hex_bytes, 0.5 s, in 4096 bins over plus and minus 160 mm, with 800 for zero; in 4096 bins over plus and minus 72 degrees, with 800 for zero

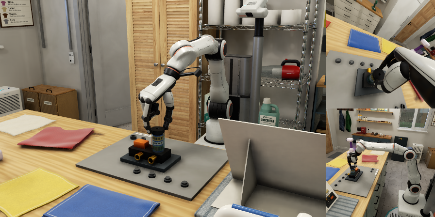R -29 419 1159, 1 100 -1, -85 0 -52, 29, tips 20 33 176, 21 102 178, 9 64 89, -15 61 79, -31 60 72. Base. Camera 578, -1 29 96, 100 2 0

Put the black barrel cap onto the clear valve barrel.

80B8118027F6803CB9E68800800800800800800800800800800800800800800800800800800
